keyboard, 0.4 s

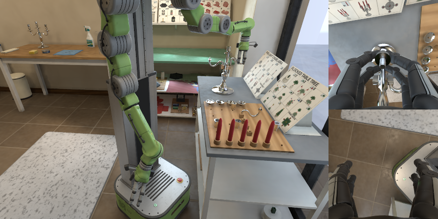R -149 808 639, -38 92 -13, -14 8 99, 126, tips 18 -74 147, 18 74 147, -18 74 147, -18 -74 147. L 564 415 1441, 2 100 1, -28 1 -96, 5, tips 19 10 146, 18 -11 146, -18 -10 146, -18 11 146. Base. Camera 1379, 0 49 87, 100 1 0

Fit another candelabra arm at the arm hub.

L> a1 f10 x5
